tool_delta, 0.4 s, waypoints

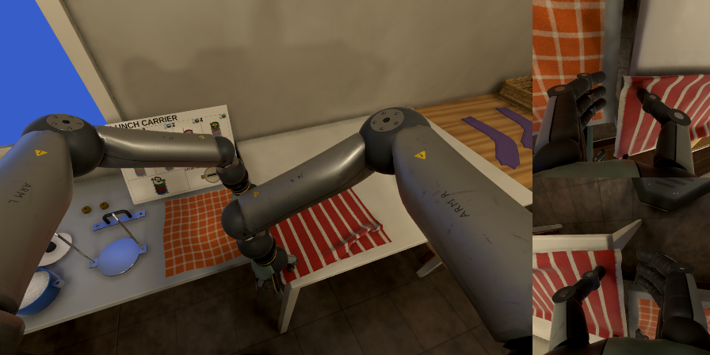R 36 670 253, 26 96 7, -91 27 -31, 45, tips 0 -32 145, 23 30 147, 0 31 147, -23 30 146. L -34 671 459, 26 96 8, 91 -27 32, 44, tips 0 32 144, 23 -30 147, 0 -30 147, -23 -30 147. Base. Head 2 47. Camera 1506, 0 73 68, 100 0 0

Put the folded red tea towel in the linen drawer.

R501496511533500501499t500500500i500500500m500500500r500500501 L499504510466500500501t500500500i500500500m500500500r500500500
